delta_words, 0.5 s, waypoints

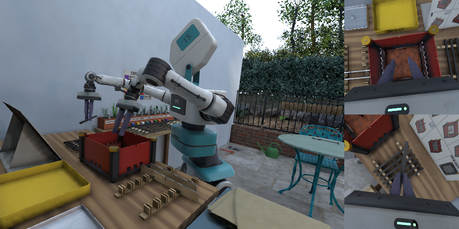R -508 214 1037, 1 99 -14, -100 0 -10, 10. L -249 223 808, -24 92 -31, -79 0 62, 45. Base. Camera 387, 1 14 99, 100 -7 0

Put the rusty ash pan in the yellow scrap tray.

R up 1 tipaway 0 close 10 L right 1 down 114 tipaway 0 B500500500
